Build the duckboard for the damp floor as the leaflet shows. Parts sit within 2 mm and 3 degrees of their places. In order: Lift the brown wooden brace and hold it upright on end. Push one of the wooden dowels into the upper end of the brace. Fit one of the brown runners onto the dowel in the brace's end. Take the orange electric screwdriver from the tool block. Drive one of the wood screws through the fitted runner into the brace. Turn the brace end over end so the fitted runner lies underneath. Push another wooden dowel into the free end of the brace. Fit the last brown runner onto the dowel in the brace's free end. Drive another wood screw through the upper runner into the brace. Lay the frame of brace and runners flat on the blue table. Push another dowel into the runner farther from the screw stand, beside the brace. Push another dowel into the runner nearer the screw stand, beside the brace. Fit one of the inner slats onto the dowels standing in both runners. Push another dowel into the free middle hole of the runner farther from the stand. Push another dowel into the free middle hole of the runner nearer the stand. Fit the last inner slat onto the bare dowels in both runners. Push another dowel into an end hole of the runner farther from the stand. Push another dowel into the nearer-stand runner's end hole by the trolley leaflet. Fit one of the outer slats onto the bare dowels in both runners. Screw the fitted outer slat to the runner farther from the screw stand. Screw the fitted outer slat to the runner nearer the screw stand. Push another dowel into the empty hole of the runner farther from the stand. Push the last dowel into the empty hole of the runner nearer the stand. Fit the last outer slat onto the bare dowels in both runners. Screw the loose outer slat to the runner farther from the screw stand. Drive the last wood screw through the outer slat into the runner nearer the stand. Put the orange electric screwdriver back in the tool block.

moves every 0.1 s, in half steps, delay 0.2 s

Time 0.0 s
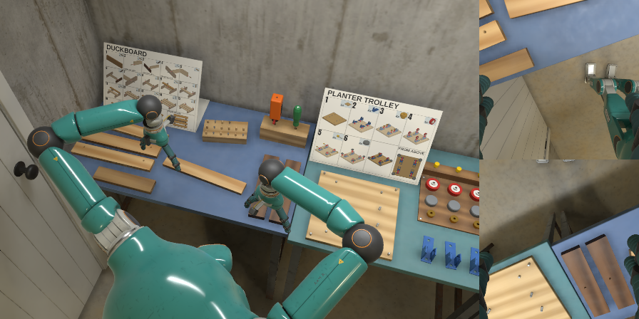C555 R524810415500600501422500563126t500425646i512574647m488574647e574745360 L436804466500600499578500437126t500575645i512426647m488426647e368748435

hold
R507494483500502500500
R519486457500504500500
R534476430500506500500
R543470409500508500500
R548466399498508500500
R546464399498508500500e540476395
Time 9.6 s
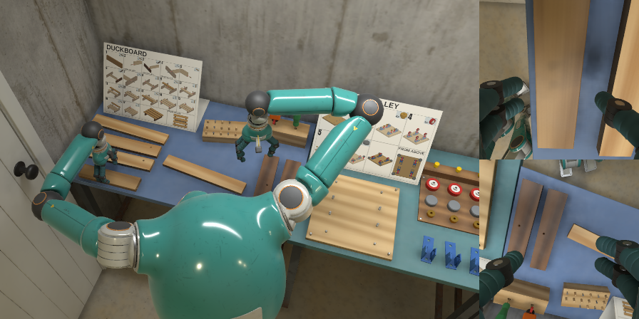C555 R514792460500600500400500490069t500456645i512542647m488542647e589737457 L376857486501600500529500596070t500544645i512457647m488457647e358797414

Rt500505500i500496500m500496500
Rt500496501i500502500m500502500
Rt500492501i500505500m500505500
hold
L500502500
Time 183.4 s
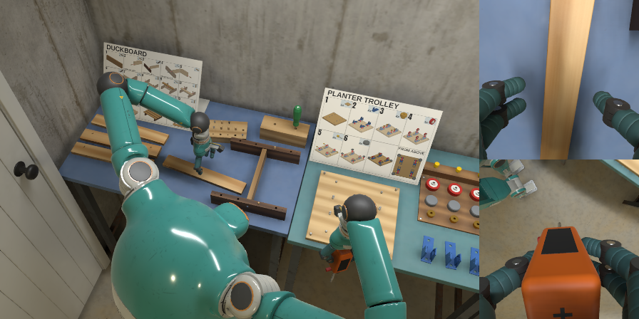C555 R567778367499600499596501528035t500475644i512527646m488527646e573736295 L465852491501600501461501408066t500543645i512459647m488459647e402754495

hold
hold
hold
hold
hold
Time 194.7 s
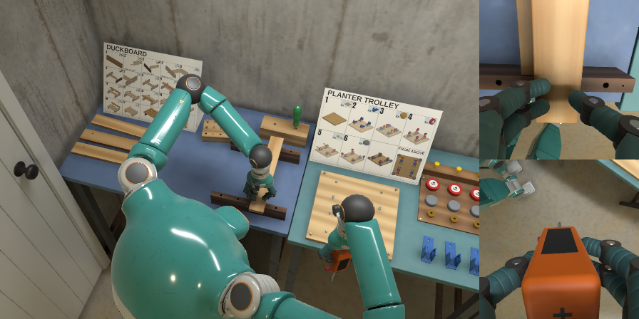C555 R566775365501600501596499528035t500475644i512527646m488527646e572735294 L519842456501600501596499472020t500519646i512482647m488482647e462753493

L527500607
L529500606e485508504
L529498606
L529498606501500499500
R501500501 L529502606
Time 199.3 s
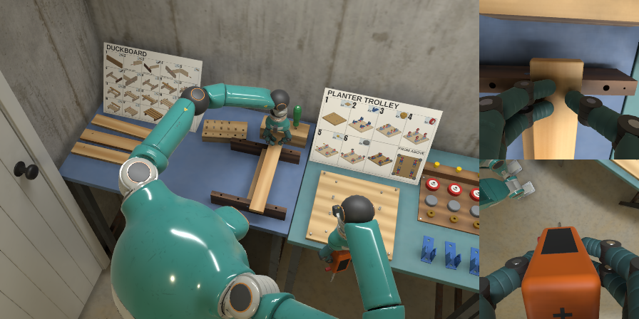C555 R566775365501600501596499528035t500475644i512527646m488527646e572735293 L535846514502600501596498472011t500516644i512488644m488487644e465767494

hold
hold
L494516503
L494512503
L496512504
L494510506
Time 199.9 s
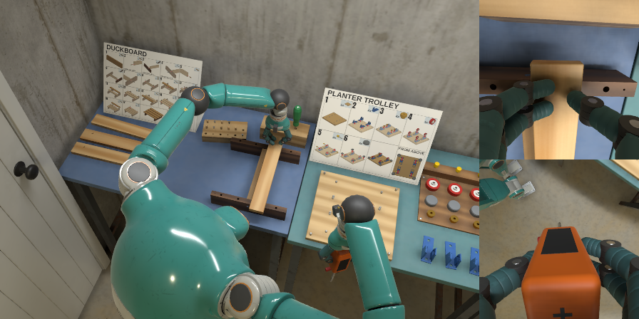C555 R566775365501600501596499528035t500475644i512527646m488527646e572735294 L535846515502600501596498472012t500516644i512488644m488487644e465767494

hold
L496512504
hold
hold
hold
L497500503497498503500t500503500i500495501m500495501
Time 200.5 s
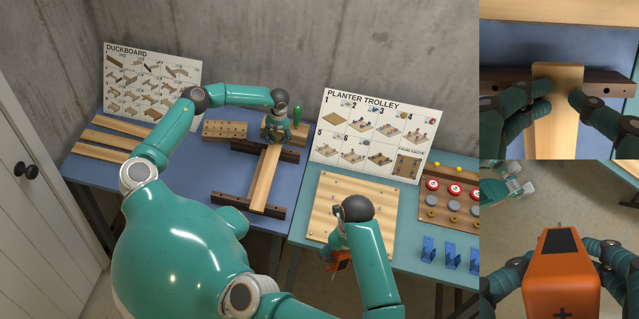C555 R566775365501600501596499528035t500475644i512527646m488527646e572735294 L535846515502600501596498472015t500517645i512485646m488485645e465767494

L496488499497498506500t500511501i500487502m500487502
L496486485t500520501i500479501m500479501
L491492469t500520500i500480500m500480500
L488500461
L488502461e486482503
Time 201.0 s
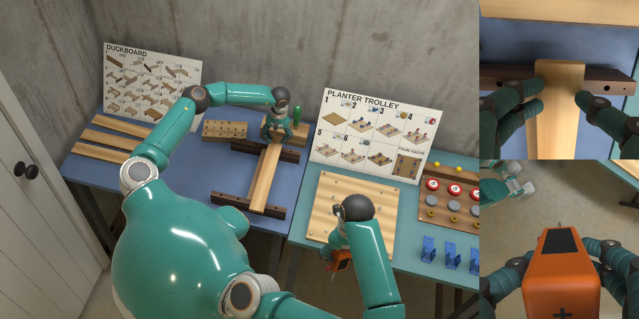C555 R566775366501600501596499528035t500475644i512527646m488527646e572735294 L534843513500600500596500473045t500532646i512470647m488470647e464765494

L489502462
L488502461m500499500
L488502461
L488500463
L489500462
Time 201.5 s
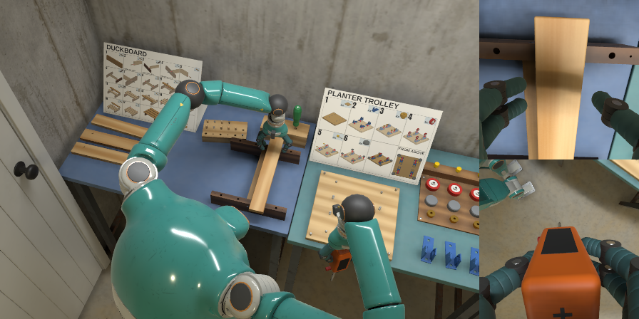C555 R566775366501600501596499528035t500475644i512527646m488527646e572735294 L531843503500600500596500473064t500541645i512460647m488460646e460761495

L488502461
L488502461
L489500462
L489500462
L488502461
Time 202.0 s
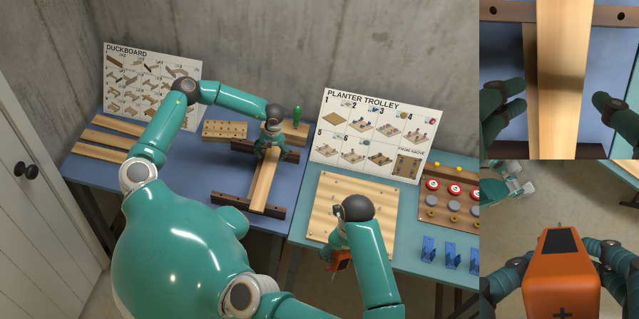C555 R566775366501600501596499528035t500475644i512527646m488527646e572735294 L528843492500600500596500473064t500541645i512460647m488460646e458758496

L488502461
L491504463
L494518477
L497532489t500496500i500504500m500504500
L497536497t500488500i500512500m500512500
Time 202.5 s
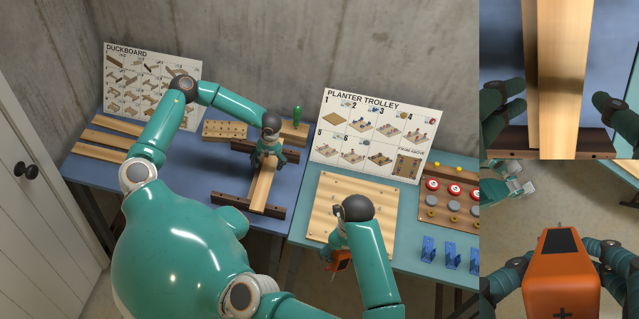C555 R566775366501600501596499528035t500475644i512527646m488527646e572735294 L525843483500600500596500473064t500541645i512460647m488460646e457758496

L500530500t500488500i500512500m500512500
L500518500t500497500i500503500m500503500
Lt500486496i500510497m500509498
Lt500472490i500521494m500520494
Lt500463484i500529490m500528491
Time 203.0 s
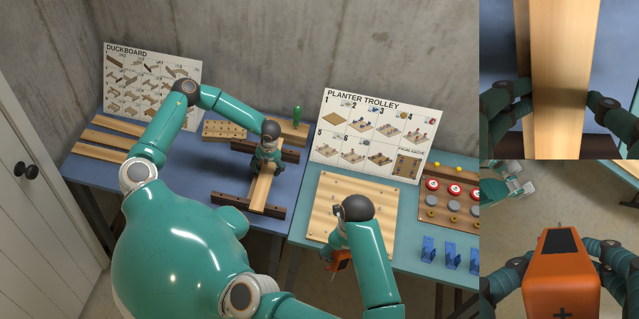C555 R566775366501600501596499528035t500475644i512527646m488527646e572735294 L525850482500600500596500473049t500534646i512468647m488468647e458761496

hold
Lt500462484i500531490m500531490
hold
Li500532489
L500500500
L503492500
L510486498
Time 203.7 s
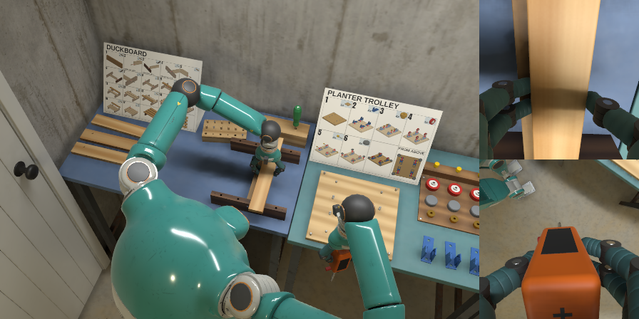C555 R566775366501600501596499528035t500475644i512527646m488527646e572735294 L525850482499600500596501473045t500531644i512469646m488469646e458761496

L525484494
L537488491
L537492491
L531494494
L517496497
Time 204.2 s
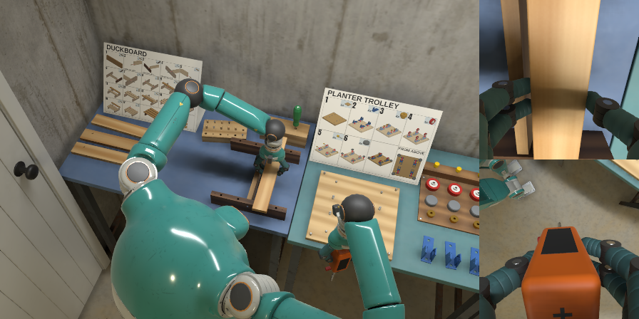C555 R566775366501600501596499528035t500475644i512527646m488527646e572735294 L531847481499600500596501473045t500531644i512469646m488469646e464761494

hold
hold
L483500503
L466502509499500501500e475490509
L461502512
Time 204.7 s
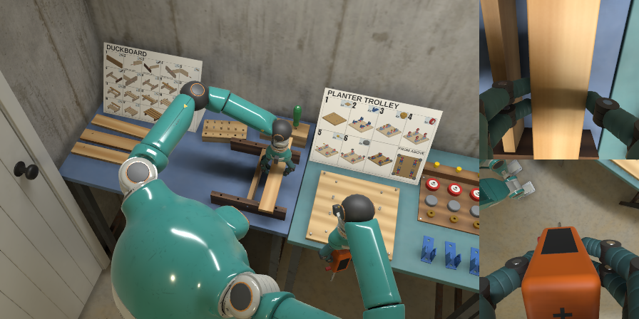C555 R566775366501600501596499528035t500475644i512527646m488527646e572735294 L533847480499600500596501473045t500531644i512469646m488469646e464761493

L465502510499500501500
L477508506
L492512503
hold
hold
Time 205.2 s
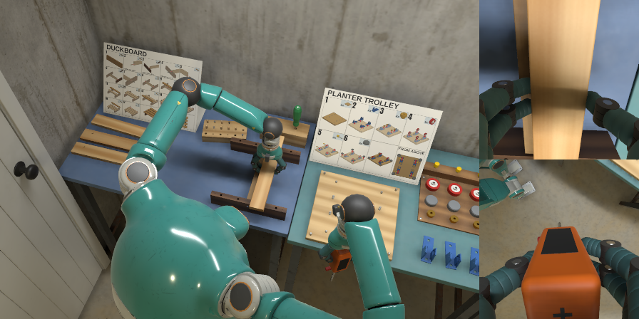C555 R566775366501600501596499528035t500475644i512527646m488527646e572735294 L526848482498600499596501473045t500531644i512469646m488469646e459760496

hold
L499504499
L499510499
L500514500
L500514500
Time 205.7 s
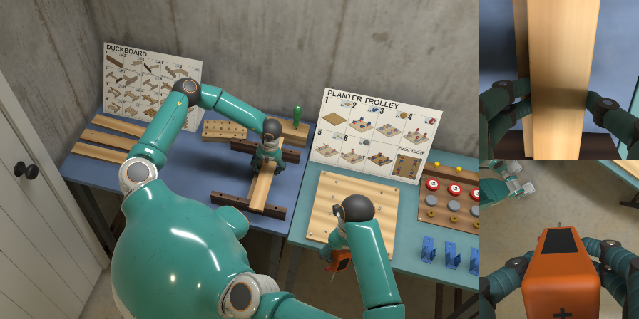C555 R566775366501600501596499528035t500475644i512527646m488527646e572735294 L525850482498600499596502473045t500531644i512469646m488469646e459761496

L500514500
L499518499
L499522499499500501500
L499526499
hold
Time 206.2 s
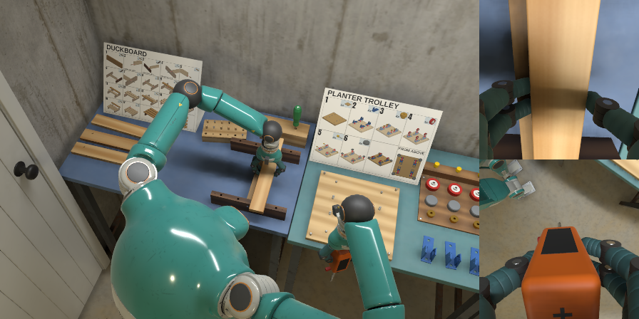C555 R566775366501600501596499528035t500475644i512527646m488527646e572735294 L526852482498600499596502473045t500531644i512469646m488469646e460762495

hold
hold
L497512500t500480494i500516496m500516496
L500504500t500501500i500501500m500501500
L500502500t500501500i500499500m500499500
L500496500t500502500i500498500m500498500
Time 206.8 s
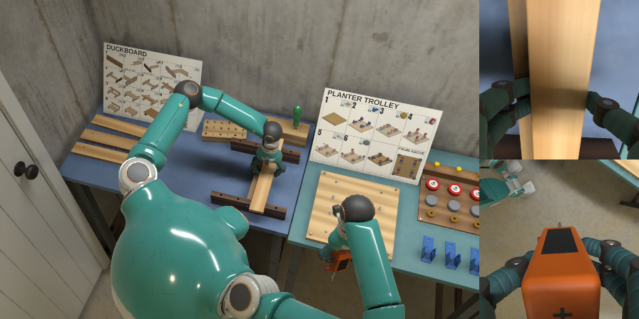C555 R566776366501600500596499528035t500475644i512527646m488527646e572735294 L526852482497600499596502473048t500532644i512467646m488467646e460762496

L500470500501500496500t500503500i500497500m500497500
L499446496
L493458479501500496500
L487486459t500497501i500504500m500504500
L484500448t500489501i500512500m500512500
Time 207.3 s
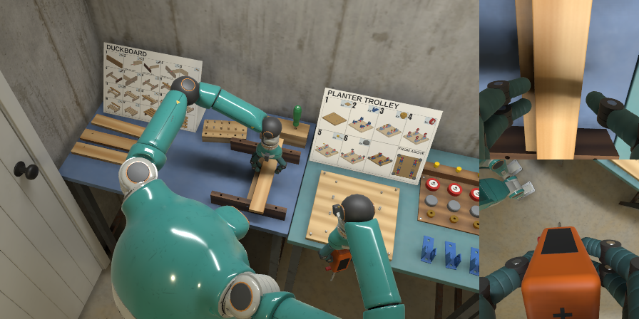C555 R566775366501600501596499528035t500475644i512527646m488527646e572735294 L525844479500600500596499473054t500535644i512464646m488465646e457758496

L485500446t500489501m500511501
L485500446t500489500i500511500m500511500e510486493
L484500448t500496500i500504500m500504500
L484500448t500490497i500507498m500507498
L486500448t500497500i500502500m500503500
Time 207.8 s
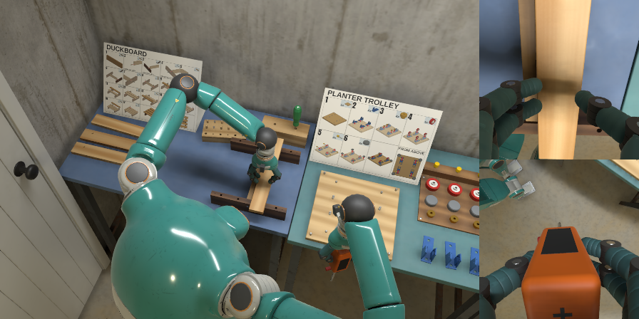C555 R566775366501600501596499528035t500475644i512527646m488527646e572735294 L520844465501600500596500473028t500522645i512477646m488478646e458755495

L486500448t500497501i500503501m500504501
L485502449i500502501m500503501
L487510456t500497499m500503499
L491520466t500483493i500513496m500513495
L494526480t500501500i500502500m500501500
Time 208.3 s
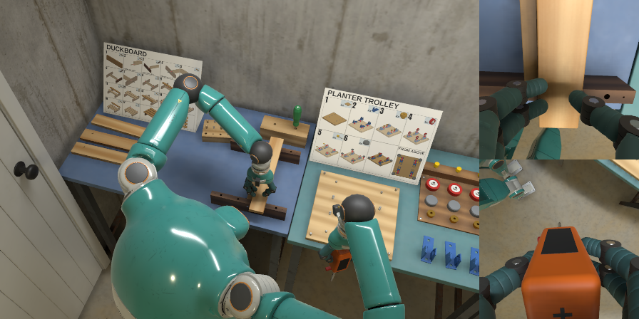C555 R566775366501600501596499528035t500475644i512527646m488527646e572735294 L517844454501600500596499473018t500518645i512481646m488483646e462754493

L497526494t500505502i500499501
L500526500
L499528501t500505502i500496502m500495502
L499526501t500506502i500495502m500495502
L499526501t500507503i500495503m500494503
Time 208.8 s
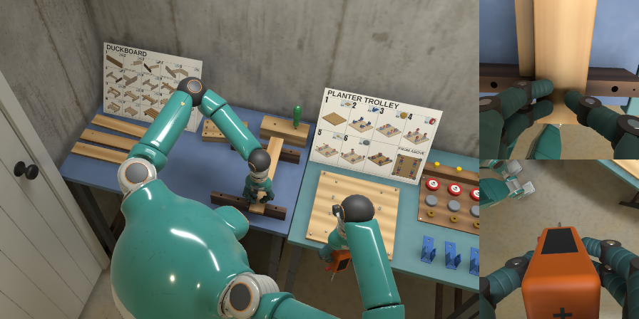C555 R566775365501600501596499528035t500475644i512527646m488527646e572735294 L517848451501600500596499473010t500513643i512486645m488487645e464757493

Lt500508503i500494503m500493503
Lt500509504i500494504
L499520501t500513504i500490504m500489504
L499496501t500514504i500489504m500488504
L502474507t500515504i500488504m500487504
L513472544t500510502m500490502e480480503
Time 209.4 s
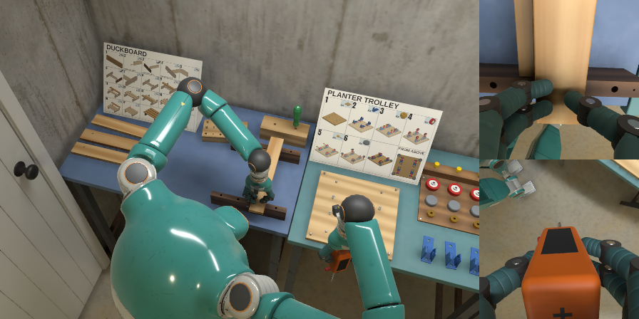C555 R566776366501600500596499528035t500475644i512527646m488527646e572735294 L516848451500600500596500473020t500520646i512482646m488482647e464757493

L523480583500500500500t500498499i500501499m500501499
L526496606t500494498i500505498m500505498
L529500611t500493498m500506498
L532500611t500496499
L530500610
